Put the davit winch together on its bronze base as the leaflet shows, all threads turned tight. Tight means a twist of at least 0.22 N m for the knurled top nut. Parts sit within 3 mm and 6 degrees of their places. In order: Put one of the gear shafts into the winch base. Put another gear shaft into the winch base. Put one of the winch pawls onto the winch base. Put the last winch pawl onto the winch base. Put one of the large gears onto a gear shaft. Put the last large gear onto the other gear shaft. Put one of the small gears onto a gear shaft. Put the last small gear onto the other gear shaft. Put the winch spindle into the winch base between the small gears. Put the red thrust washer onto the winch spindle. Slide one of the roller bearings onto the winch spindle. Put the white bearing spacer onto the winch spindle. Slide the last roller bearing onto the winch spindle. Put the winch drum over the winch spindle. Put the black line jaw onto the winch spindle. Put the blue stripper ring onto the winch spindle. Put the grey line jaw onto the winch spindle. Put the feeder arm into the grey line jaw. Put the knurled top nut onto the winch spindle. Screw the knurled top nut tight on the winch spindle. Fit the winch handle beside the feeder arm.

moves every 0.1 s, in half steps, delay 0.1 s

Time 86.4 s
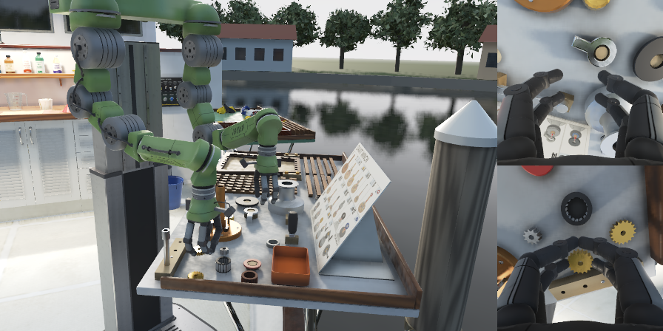C517 R472622482501600499450500413000t518491643i518504642m482524646r482476646e409554526 L515613554500600500476500597046t518531646i518469647m482470647r482530647e463573606

R500482575502576500500t500493502i500510503r500505499
R500488579500576500500t500501499i500499499m500487496r500513496
R500490577500576500500t500510496i500486494m500478492r500522492e477502526 Le500502498
R500490577502576500500t500512495i500484493m500476491r500524491
R500488577502574500500t500508497i500489495
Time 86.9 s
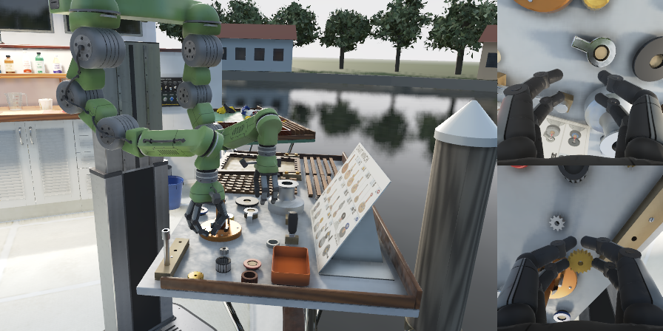C517 R472618503500600499405500470000t518492642i518504641m482524646r482476646e401556534 L515613554500600500476500597046t518531646i518469647m482470647r482530647e463574606

R498490575502572500500t500502500i500498500m500480494r500519494
R500494565502566500500t500495502i500507503m500491498r500509498
R500504547502546500500t500491503i500512504m500495499r500504499
R499512526502526500500t500493502i500510503m500495499
R498510512t500501499i500499499m500487496r500513496
